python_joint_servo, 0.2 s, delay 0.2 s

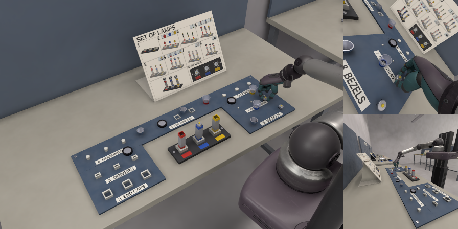R joints 97 94 73 76 -59 46 -54, 438 -416 18, 0 0 -100, 96 29 0, 5, tips 15 32 124, 16 61 126, 6 44 70, -10 40 61, -21 40 56. Torso joints 807. Camera -89 574 962, 55 -46 -70, -67 -75 -3
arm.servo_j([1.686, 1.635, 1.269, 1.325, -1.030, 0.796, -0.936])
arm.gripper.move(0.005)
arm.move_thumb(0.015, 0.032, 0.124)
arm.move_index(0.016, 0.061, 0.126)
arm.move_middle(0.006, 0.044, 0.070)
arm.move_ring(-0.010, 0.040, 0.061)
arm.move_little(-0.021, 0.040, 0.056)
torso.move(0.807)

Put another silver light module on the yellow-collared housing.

arm.servo_j([1.728, 1.444, 1.231, 1.595, -1.098, 0.643, -0.564])
arm.gripper.move(0.000)
arm.move_thumb(0.017, 0.044, 0.121)
arm.move_index(0.017, 0.050, 0.122)
arm.move_middle(0.006, 0.044, 0.065)
arm.move_ring(-0.010, 0.041, 0.057)
arm.move_little(-0.021, 0.041, 0.052)
torso.move(0.810)
